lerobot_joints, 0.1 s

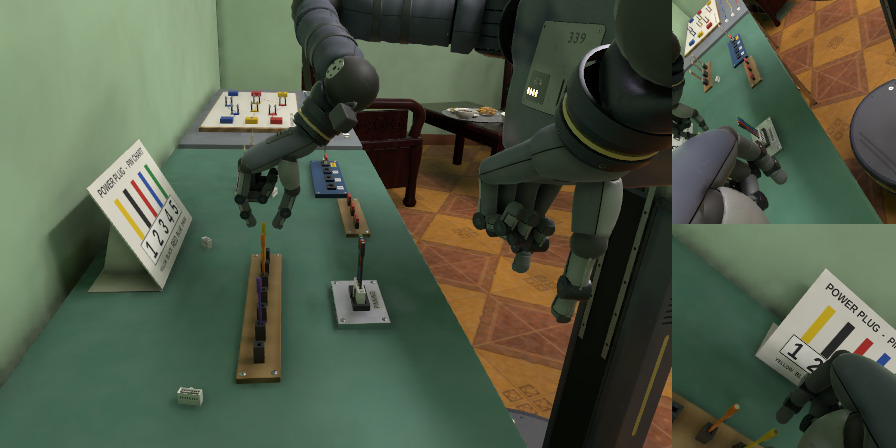R joints 93 27 -107 118 44 -85 108, 505 -61 98, 7 -1 -100, 99 -15 7, 11, tips 15 29 124, 15 65 125, 7 44 74, -10 40 66, -21 39 60. L joints 21 95 -18 122 130 -76 -72, 331 315 193, 1 0 -100, 14 99 0, 35, tips 15 -12 125, 15 -81 126, 6 -43 74, -10 -40 66, -21 -39 60. Torso joints 639. Base. Camera 574 617 383, -23 -89 -39, -97 23 3
{"right_j1.pos": 93.0, "right_j2.pos": 27.1, "right_j3.pos": -107.5, "right_j4.pos": 118.0, "right_j5.pos": 44.0, "right_j6.pos": -84.5, "right_j7.pos": 107.5, "right_grip.pos": 11, "right_thumb_x.pos": 14.8, "right_thumb_y.pos": 28.7, "right_thumb_z.pos": 124.4, "right_index_x.pos": 15.0, "right_index_y.pos": 65.1, "right_index_z.pos": 125.0, "right_middle_x.pos": 6.7, "right_middle_y.pos": 44.1, "right_middle_z.pos": 74.5, "right_ring_x.pos": -10.0, "right_ring_y.pos": 39.8, "right_ring_z.pos": 66.2, "right_little_x.pos": -21.5, "right_little_y.pos": 39.1, "right_little_z.pos": 59.5, "left_j1.pos": 21.1, "left_j2.pos": 95.0, "left_j3.pos": -18.4, "left_j4.pos": 121.7, "left_j5.pos": 130.2, "left_j6.pos": -76.4, "left_j7.pos": -72.3, "left_grip.pos": 37, "left_thumb_x.pos": 15.0, "left_thumb_y.pos": -11.9, "left_thumb_z.pos": 124.8, "left_index_x.pos": 15.1, "left_index_y.pos": -81.4, "left_index_z.pos": 125.7, "left_middle_x.pos": 6.0, "left_middle_y.pos": -43.3, "left_middle_z.pos": 73.8, "left_ring_x.pos": -9.8, "left_ring_y.pos": -39.9, "left_ring_z.pos": 65.6, "left_little_x.pos": -21.0, "left_little_y.pos": -39.2, "left_little_z.pos": 59.6, "t1.pos": 638.9, "forward.pos": 0.0, "left.pos": 0.0, "turn_left.pos": 0.0}

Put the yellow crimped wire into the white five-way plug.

{"right_j1.pos": 92.6, "right_j2.pos": 26.8, "right_j3.pos": -107.6, "right_j4.pos": 117.7, "right_j5.pos": 43.6, "right_j6.pos": -84.4, "right_j7.pos": 107.7, "right_grip.pos": 7, "right_thumb_x.pos": 14.8, "right_thumb_y.pos": 33.7, "right_thumb_z.pos": 124.4, "right_index_x.pos": 15.0, "right_index_y.pos": 61.1, "right_index_z.pos": 125.0, "right_middle_x.pos": 6.6, "right_middle_y.pos": 44.1, "right_middle_z.pos": 74.1, "right_ring_x.pos": -10.1, "right_ring_y.pos": 39.9, "right_ring_z.pos": 65.6, "right_little_x.pos": -20.9, "right_little_y.pos": 38.9, "right_little_z.pos": 59.2, "left_j1.pos": 21.1, "left_j2.pos": 95.0, "left_j3.pos": -18.5, "left_j4.pos": 121.6, "left_j5.pos": 130.1, "left_j6.pos": -76.4, "left_j7.pos": -72.3, "left_grip.pos": 37, "left_thumb_x.pos": 15.0, "left_thumb_y.pos": -12.0, "left_thumb_z.pos": 124.8, "left_index_x.pos": 15.1, "left_index_y.pos": -81.5, "left_index_z.pos": 125.7, "left_middle_x.pos": 6.0, "left_middle_y.pos": -43.3, "left_middle_z.pos": 73.9, "left_ring_x.pos": -9.8, "left_ring_y.pos": -39.9, "left_ring_z.pos": 65.6, "left_little_x.pos": -21.6, "left_little_y.pos": -39.1, "left_little_z.pos": 59.9, "t1.pos": 638.9, "forward.pos": -0.1, "left.pos": 0.0, "turn_left.pos": 0.0}
